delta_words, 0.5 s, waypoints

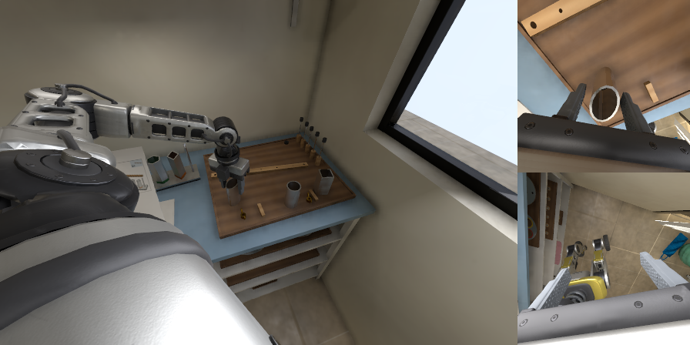R 293 134 -69, 0 100 0, 73 0 -68, 110. L -87 457 411, 0 100 0, 91 0 -42, 55. Base. Head 43 44. Camera 540, 0 69 72, 100 0 0

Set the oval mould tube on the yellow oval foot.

L left 1 up 11 close 30 B500500500
